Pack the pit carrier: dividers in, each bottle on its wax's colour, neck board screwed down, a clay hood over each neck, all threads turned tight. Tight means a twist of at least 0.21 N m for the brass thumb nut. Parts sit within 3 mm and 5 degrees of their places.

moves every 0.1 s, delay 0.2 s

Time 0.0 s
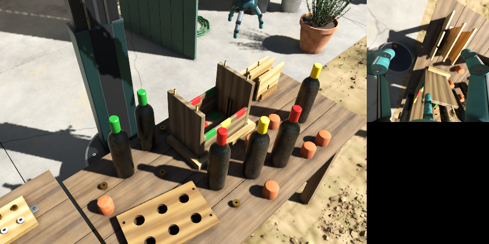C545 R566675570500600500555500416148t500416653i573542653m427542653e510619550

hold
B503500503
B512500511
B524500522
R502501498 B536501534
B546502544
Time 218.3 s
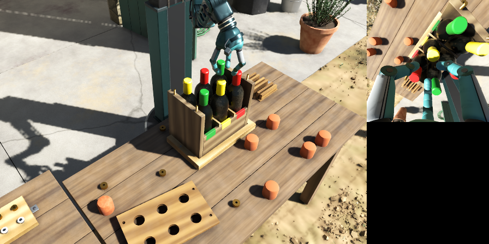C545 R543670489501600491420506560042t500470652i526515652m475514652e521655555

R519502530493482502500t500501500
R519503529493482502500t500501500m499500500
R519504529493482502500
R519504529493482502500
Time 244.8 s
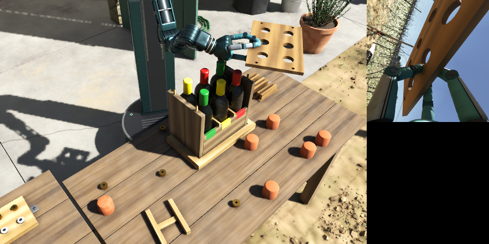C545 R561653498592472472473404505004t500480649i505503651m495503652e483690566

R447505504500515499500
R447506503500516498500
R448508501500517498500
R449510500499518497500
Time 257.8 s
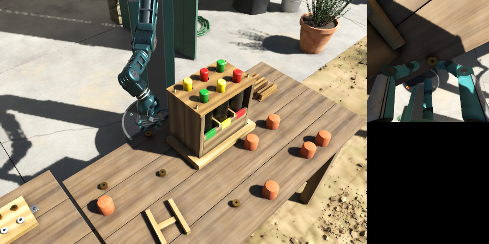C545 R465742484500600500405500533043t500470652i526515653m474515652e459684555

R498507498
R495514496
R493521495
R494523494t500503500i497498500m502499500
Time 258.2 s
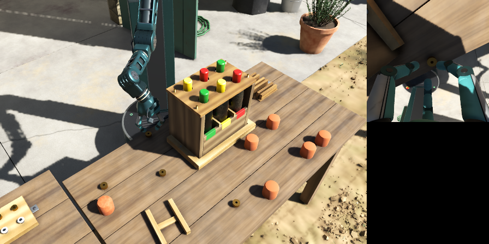C545 R464745484500600500405500533043t500470652i526515653m474515652e459683554

R496521497t500503499i496498498m503498499
R498516499t500509497i488493495m512493496
R500509500t500501500i498499500m501499500
Rt500506498i492496497m507496497
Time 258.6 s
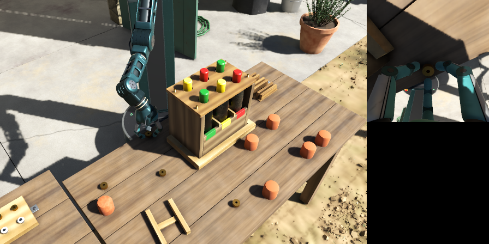C545 R463754482500600500405500532035t500474651i522512651m478513651e457680551

R500500500t500498502i504503503m496502502
Rt500500502i501501502m499500502
Rt500501502i504502502m496502502
Rt500504501
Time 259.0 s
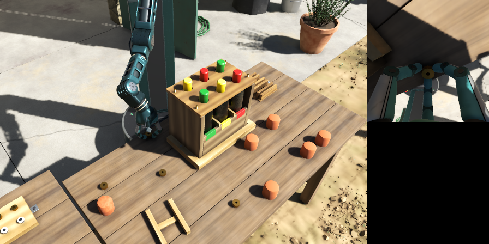C545 R463755482500600500405500533031t500475652i520512652m480512652e457680551

Rt500504500i499500500m501500500
Rt500506497i491495497m509495497
Rt500514492i480488490m520488490
Rt500521488i472484483m528484483
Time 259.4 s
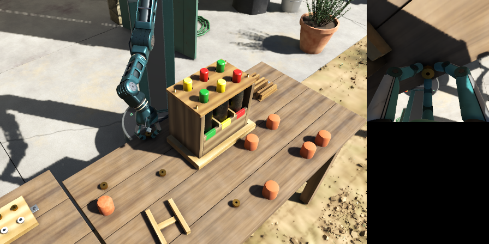C545 R463755482500600500405500533027t500480653i520511652m480512652e457680551

Rt500516493i479488488m521488488
R500498500t500515493i479488488m523487487
R500493500
R500486500m522487487
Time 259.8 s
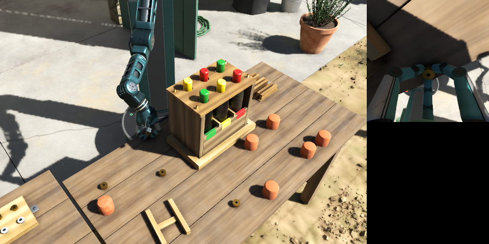C545 R463754482500600500405500533020t500483651i516509651m483510651e457680551

R500478500t500514493i481489488m521488488
R500474500t500513494i482490489m520488489
R500477500t500512494i482490490m519489489
R500484500i483490490
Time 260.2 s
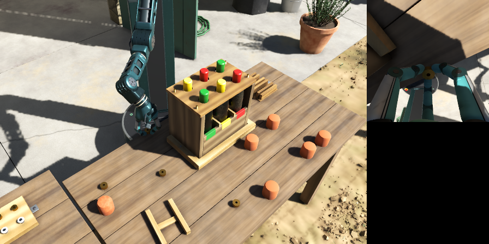C545 R463746482500600500405500533020t500483651i516509651m483510651e458682553

R500492500t500511495i483491491m518489490
Ri484491491
hold
Ri484491491m517489490
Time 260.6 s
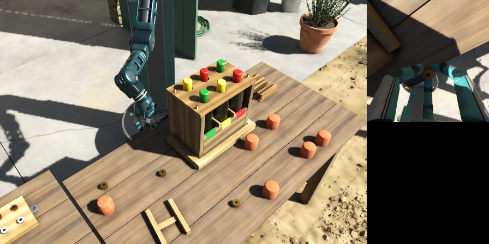C545 R463742482500600500405500533020t500482651i516509651m483510651e458682553

R500499500t500510495i485492492
R500495500m517490491e500496500
R500488500e500488500
R500480500e500481500
R500474501e500479500
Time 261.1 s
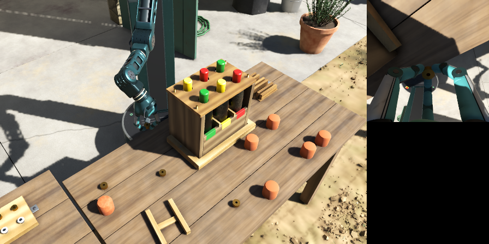C545 R463740482500600500405500533021t500482651i516509651m483510651e458680553

R501473501e500479500
R501478501e500479500
R500479500e500478500
R500479500e499478500
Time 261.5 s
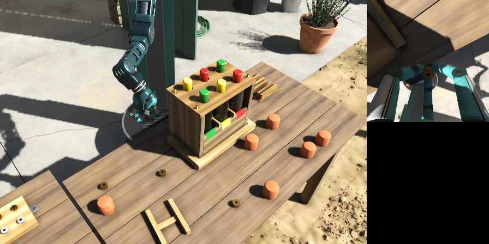C545 R463729482500600500405500533021t500482651i516509651m483510651e458671553

R500478500e500478500
R500482500e500478500
R500489500e500482499
hold
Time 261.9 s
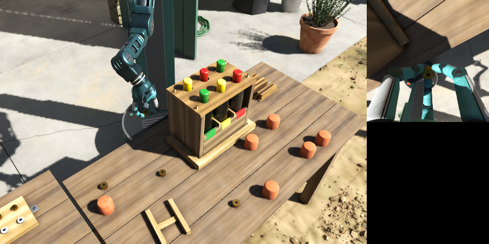C545 R463720482500600500405500533021t500482651i516509651m483510651e458662553

hold
hold
Ri485492492m517489491
Ri485492492m517489491
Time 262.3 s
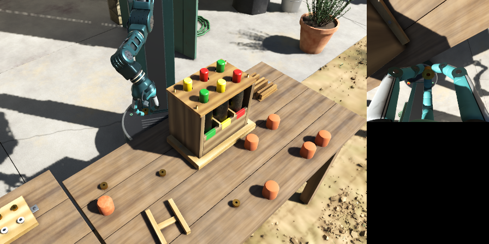C545 R463720482500600500405500533021t500482651i516509651m483510651e458659553

R502495498i485492492m517489491
R506488493500499500500i485492492m517489490
R510477487501498500500t500509496i485492492m517489490
R514467483501498501500i485492492m517489490
R517459482501498501500i485492492m517489490
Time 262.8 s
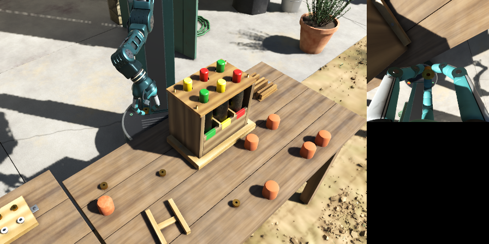C545 R465715480500600501405500531021t500482651i516509651m483510651e459657550

R518455483500498500500i485492492m516489490
R520453486499498500500i485492492m516489491
R523455492499498500500i485493492m516489491
R527458498500498500500i485493492m516489491
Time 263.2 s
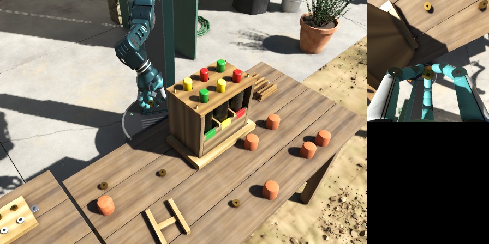C545 R472697472499600500404499528021t500482651i516509651m483510651e462649542

R532459504500498500500i485493492m516489491
R533464508i485493492m516489491
R532471510500499500500i485493492m516489491
R525483510i485493492m516489491
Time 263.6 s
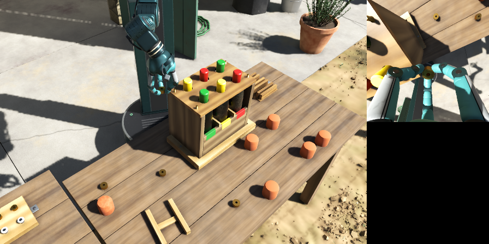C545 R485679473499600500403499526021t500482651i516509651m483510651e468646539

R516494507501499500500i485493492m516489491
R508502504i485493492m516489490
Ri485493492m516489490
Ri485493492m516488490
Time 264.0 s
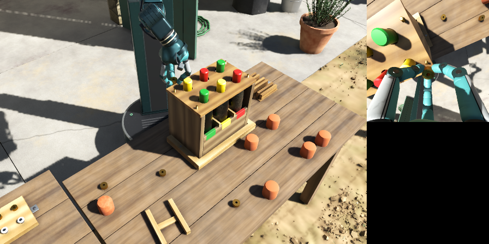C545 R493675476498600500403498525021t500482651i516509651m483510651e472646540

R500500500i485493492m516488491
Ri485492492m516488491
R500504500i485492492m516488490
R500512500i485492492m516488490
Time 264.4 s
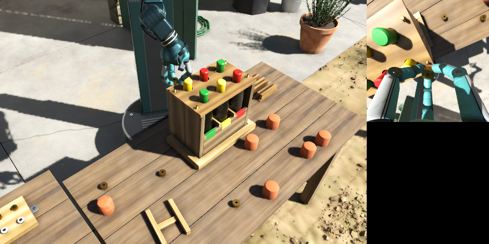C545 R493676476498600501403498525021t500482651i516509651m483510651e473646540

R500517500i485492492m516488490
R501516500499500500500i485493492m516488490
R501511500i485493492m516488490
R501505500i485493492m516488490
